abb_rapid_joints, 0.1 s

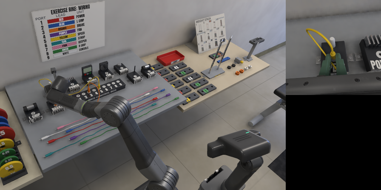R joints -25 47 51 -28 41 40, 822 223 53, 73 0 -68, 0 -100 -1, 10. Torso joints 220. Base. Camera -215 483 974, 54 -50 -68, -60 -79 12
MoveAbsJ [-25.5,47.4,51.0,-28.2,41.1,40.3], vmax, fine, tool0;
g_MoveTo 10.4;
Set_torso [220.1];
Set_base [0.0,0.0,0.0];

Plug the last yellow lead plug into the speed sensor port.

MoveAbsJ [-25.4,48.1,51.4,-27.9,40.9,40.4], vmax, fine, tool0;
g_MoveTo 0.0;
Set_base [-0.1,0.0,0.0];
